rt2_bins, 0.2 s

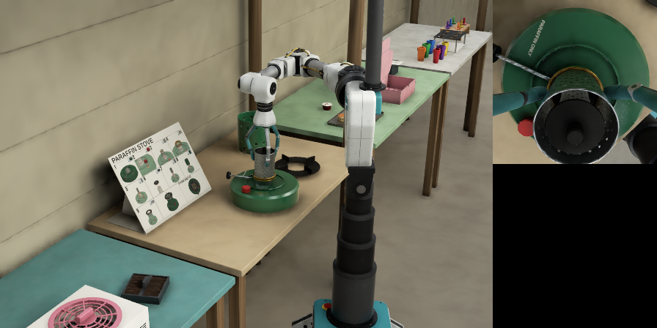R 351 -201 167, 0 0 -100, -97 26 0, 73, tips 0 -42 199, 37 22 199, -38 22 199. Base. Camera 224 2325 1288, 7 -91 -41, -100 -7 -1

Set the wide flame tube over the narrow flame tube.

0 128 127 127 128 128 128 145 128 124 128 132 130 128 124 131 128 128 128 128
